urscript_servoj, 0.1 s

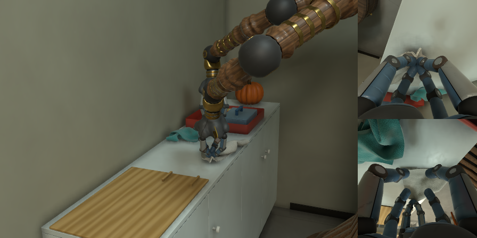R joints -55 82 116 84 104 75 -12, 673 -1 876, -10 21 -97, -91 37 17, 55, tips 0 -37 179, 37 0 179, 0 37 179, -37 0 179. L joints 61 70 -121 105 61 -50 -48, 602 223 801, 17 -27 -95, 25 94 -22, 4, tips 0 10 179, 14 -2 179, -3 -13 179, -8 0 180. Torso joints 443. Base. Camera 56 1579 1391, 43 -85 -29, -90 -44 -4
servoj([-0.9613, 1.4309, 2.0212, 1.4692, 1.8097, 1.3107, -0.2180]) # right
rq_move(184) # right
set_thumb([0.000, -0.037, 0.179]) # right
set_index([0.037, 0.000, 0.179]) # right
set_middle([0.000, 0.037, 0.179]) # right
set_ring([-0.037, 0.000, 0.179]) # right
servoj([1.0670, 1.2196, -2.1124, 1.8371, 1.0646, -0.8648, -0.8391]) # left
rq_move(250) # left
set_thumb([0.000, 0.010, 0.179]) # left
set_index([0.014, -0.002, 0.179]) # left
set_middle([-0.003, -0.013, 0.179]) # left
set_ring([-0.008, 0.000, 0.180]) # left
set_torso([0.443])
set_base([0.000, 0.000, 0.0000])

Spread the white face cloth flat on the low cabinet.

servoj([-0.9524, 1.4243, 2.0297, 1.4383, 1.8165, 1.3180, -0.2564]) # right
servoj([1.0653, 1.2291, -2.1161, 1.8293, 1.0870, -0.8534, -0.8702]) # left
rq_move(255) # left
set_thumb([0.000, -0.005, 0.169]) # left
set_index([-0.009, 0.000, 0.164]) # left
set_middle([0.000, 0.009, 0.164]) # left
set_ring([0.017, 0.000, 0.162]) # left
set_base([0.000, 0.000, -0.0003])
